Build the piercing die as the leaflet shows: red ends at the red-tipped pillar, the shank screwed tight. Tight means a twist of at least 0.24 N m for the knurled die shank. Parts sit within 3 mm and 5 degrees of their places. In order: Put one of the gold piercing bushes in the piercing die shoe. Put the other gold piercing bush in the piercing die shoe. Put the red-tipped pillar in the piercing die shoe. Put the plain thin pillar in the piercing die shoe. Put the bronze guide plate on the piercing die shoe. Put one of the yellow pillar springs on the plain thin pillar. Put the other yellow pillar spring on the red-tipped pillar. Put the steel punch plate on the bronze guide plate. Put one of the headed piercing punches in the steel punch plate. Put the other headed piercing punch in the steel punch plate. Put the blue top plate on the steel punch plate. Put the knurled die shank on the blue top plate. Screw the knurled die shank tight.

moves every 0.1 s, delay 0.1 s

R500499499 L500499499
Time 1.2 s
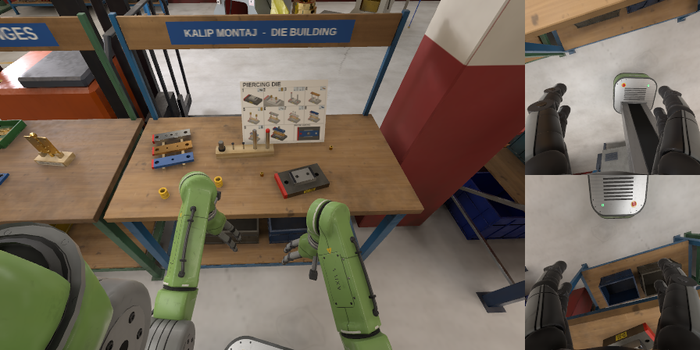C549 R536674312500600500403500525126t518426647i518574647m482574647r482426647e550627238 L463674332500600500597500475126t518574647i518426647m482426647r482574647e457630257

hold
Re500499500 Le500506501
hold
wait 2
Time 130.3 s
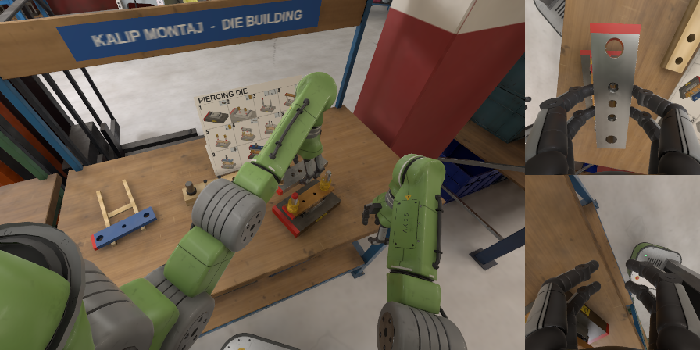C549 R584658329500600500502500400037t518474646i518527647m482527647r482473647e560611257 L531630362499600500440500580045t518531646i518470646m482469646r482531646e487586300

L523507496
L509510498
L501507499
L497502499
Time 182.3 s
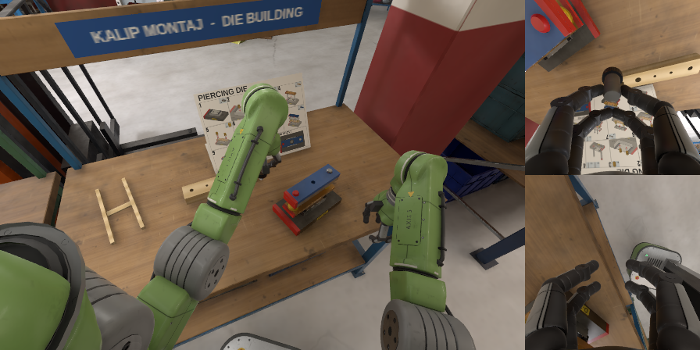C549 R584656330500600500502500400037t518474646i518527646m482527647r482473647e561607258 L503624369497594534400499492019t518517647i518482646m482495642r482506642e473599286

L552485493
L552485493
L551485493
L545490493
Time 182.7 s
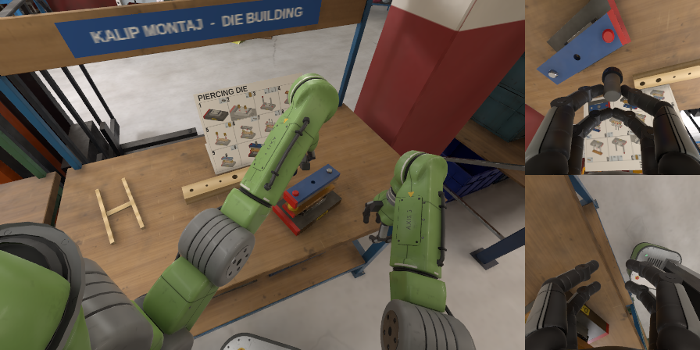C549 R584656330500600500502500400037t518474646i518527647m482527647r482473647e560607257 L525619367496594534400499492019t518517647i518482646m482495642r482506642e484592290

L532502495
L518511497
L506512498
L500508499
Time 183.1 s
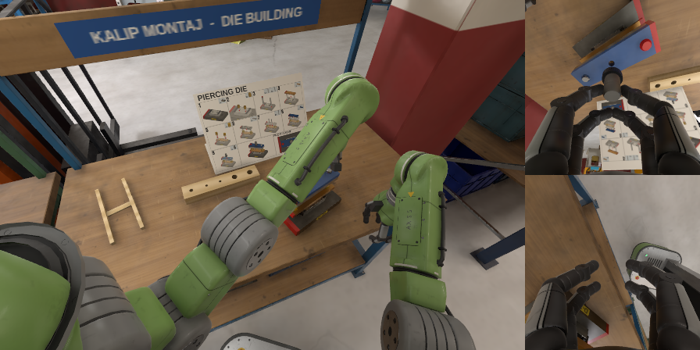C549 R583656330500600500502500400037t518474646i518527647m482527647r482473647e560607257 L539619365497594534400499492019t518517647i518482646m482495642r482506642e491588291

hold
hold
hold
hold
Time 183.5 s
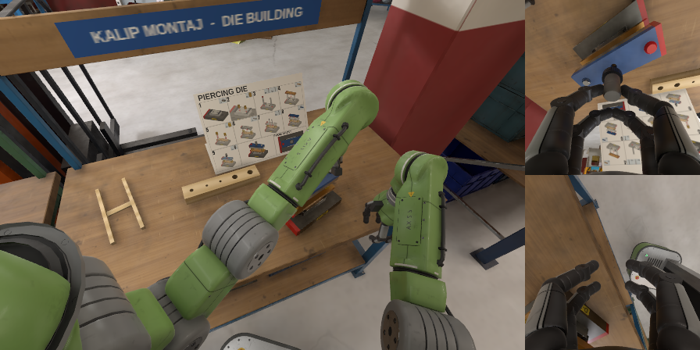C549 R584656330500600500502500400037t518474646i518527646m482527647r482473647e560607257 L540621365497594534400500492019t518517647i518482646m482495642r482506642e492590291

hold
L497498499
hold
hold
hold
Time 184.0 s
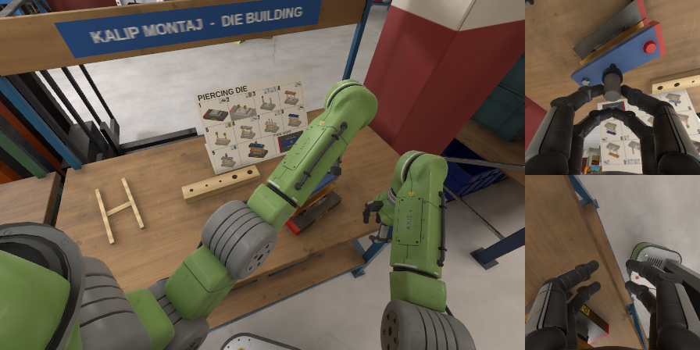C549 R584656330500600500502500400037t518474646i518527646m482527647r482473647e560607257 L539621365497594534400500492019t518517647i518482646m482495642r482506642e491590291

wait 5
L498502498
L498505498
L498505499
L498504499
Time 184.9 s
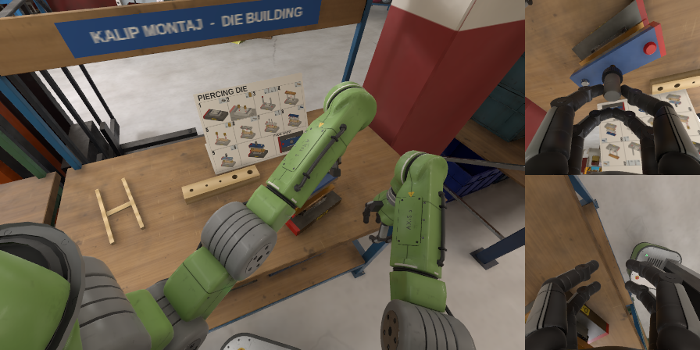C549 R583656330500600500502500400037t518474646i518527646m482527647r482473647e560607257 L539622365497594534400500492019t518517647i518482646m482495642r482506642e491591291

L499504499
L499504499
L499502499
hold
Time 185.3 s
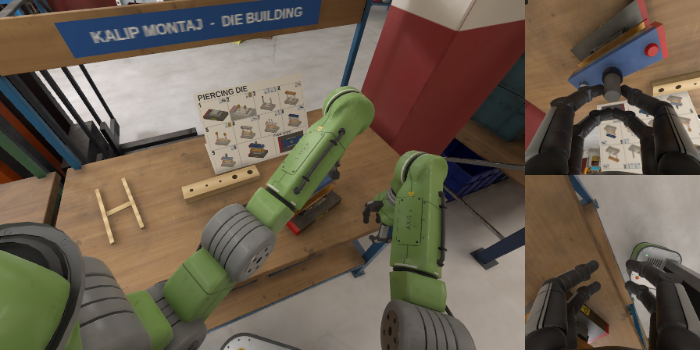C549 R584656330500600500502500400037t518474646i518527647m482527647r482473647e560607257 L539625365497594534400500492019t518517647i518482646m482495642r482506642e491592291

hold
L499503498t500487495i500519493m500508496r500492496
L499507498t500496499i500507498m500503499r500497499
Lt500501500i500499500m500499500r500501500
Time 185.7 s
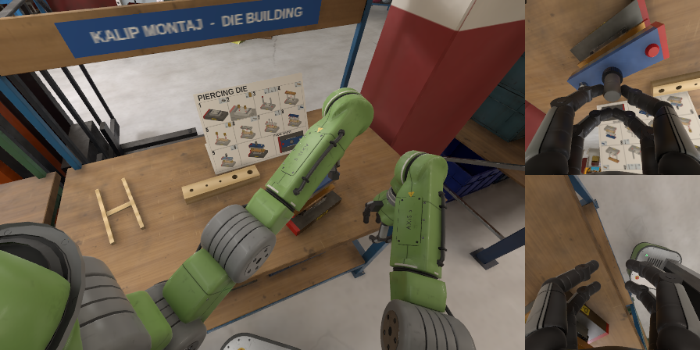C549 R584656330500600500502500400037t518474646i518527647m482527647r482473647e560607257 L539626365497594534400500492019t518517647i518482646m482494642r482506642e491593290

Lt500501500i500499500m500499500
Lt500501500i500498500m500498500r500502500
Lt500502500i500498500m500498500r500502500
L499500499t500505499i500495499m500492501r500508501
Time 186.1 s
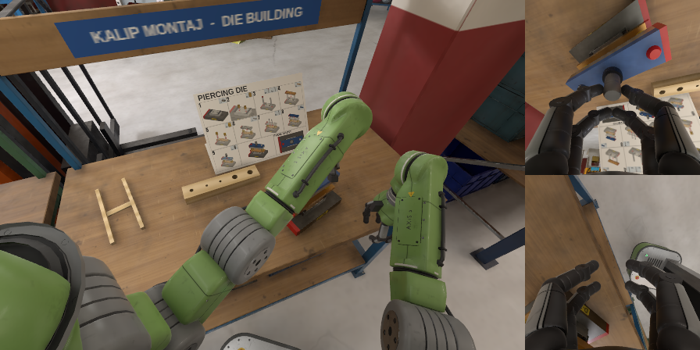C549 R584656330500600500502500400037t518474646i518527647m482527647r482473647e560607257 L539627365497594534400500492023t518519647i518479647m482492643r482507643e490594290

Lt500508499i500493499m500486502r500514502
Lt500506500i500495500m500485503r500515503
Lt500503500i500498500m500489502r500511502
L499499499m500493502r500507502
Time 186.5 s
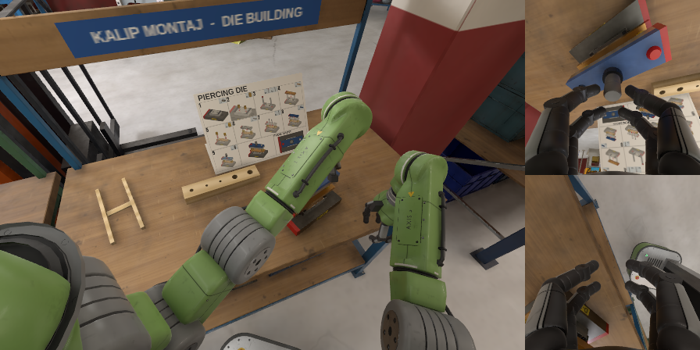C549 R584656330500600500502500400037t518474646i518527647m482527647r482473647e560607258 L539627365497594534400500492036t518526647i518474646m482481645r482519645e490594290

hold
hold
hold
R499490500500496500500 L499491499m500499500r500501500
R497481501500490500500e501494504 L498483501
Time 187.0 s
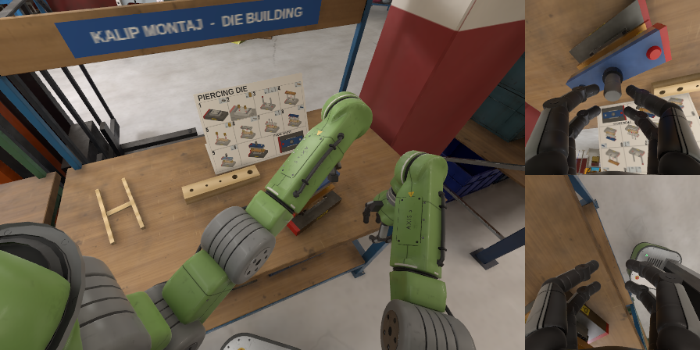C549 R584656330500600500502500400037t518474646i518527646m482527647r482473647e560607258 L539627365497594534400500492037t518526647i518473646m482474647r482526646e491594290

R492470504500480500500e500492508 L493481511
R486464508500472500500e499488513 L486488521499500500500
R478462515500467500500 L476502528498500500500
R470466521500464500500e494480520 L466517527
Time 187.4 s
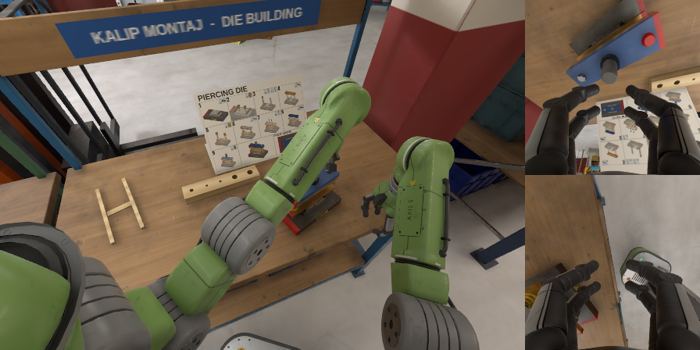C549 R581645332500600500528500404037t518474646i518527646m482527647r482473647e560604261 L537622370497594534400500492037t518526647i518473646m482474647r482526646e491590294

R464469524500464500500e492484525 L458525513499500500500
R460470526500464500500e490483528 L454526498499500499500
R459471526500464500500 L452526489
R460472525500464500500 L452527486499500500500e473527482
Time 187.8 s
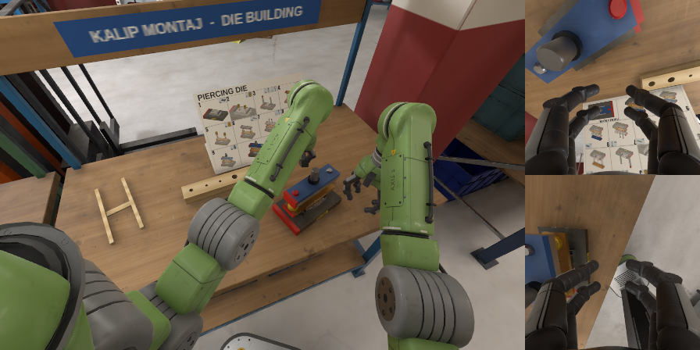C549 R567632341500600500571500430037t518474646i518527647m482527647r482473647e557595269 L521630375498595531400500492037t518526647i518473646m482474647r482526646e482596294

R461472526501464500500 L456525487e478527484
R461472527501464501500 L462522490498500501500e481523488
R463475527501464501500e485477527 L472517493e487515491
R466479524501466501500e492491516 L482511495e491507493
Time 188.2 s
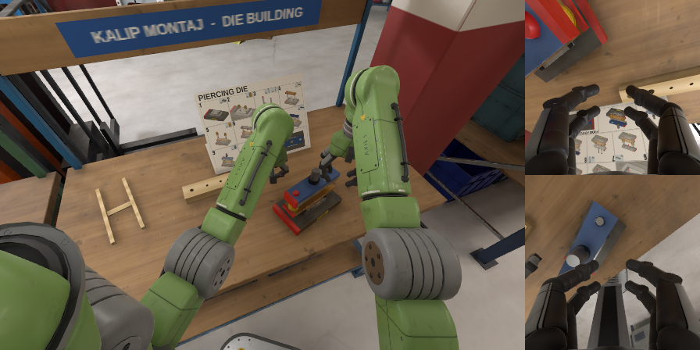C549 R551621353501600499597499475037t518474646i518527646m482527647r482473647e551583281 L504641371498595530400501492037t518526647i518473646m482474647r482526646e473607287

R476492516501472501500e490490517 L491506496e497503497
R487504508501478500500
R496511502501488500500
R500512499
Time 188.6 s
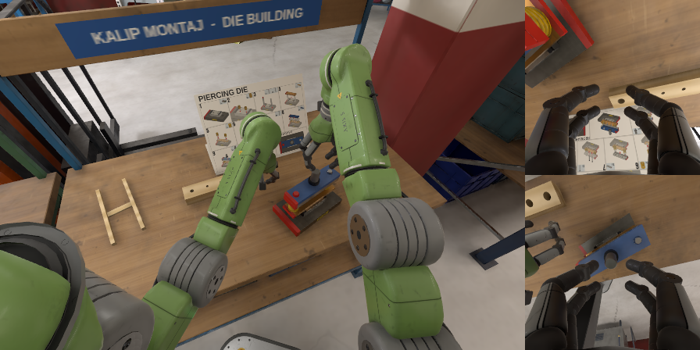C549 R541617360500600499599500516037t518474646i518527646m482527647r482473647e547578287 L499645370498595530400500492037t518526647i518473646m482474647r482526646e470610284

R501507499
hold
hold
hold
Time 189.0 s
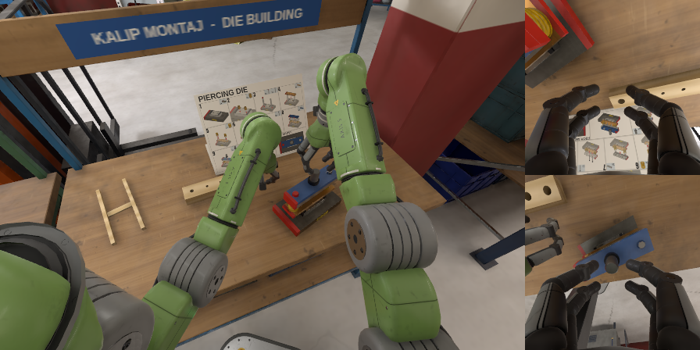C549 R540621361500600500598500520037t518474646i518527646m482527647r482473647e546581287 L498645370498596529400500492037t518526647i518473646m482474647r482526646e470610284

hold
L500499499
hold
R501499498
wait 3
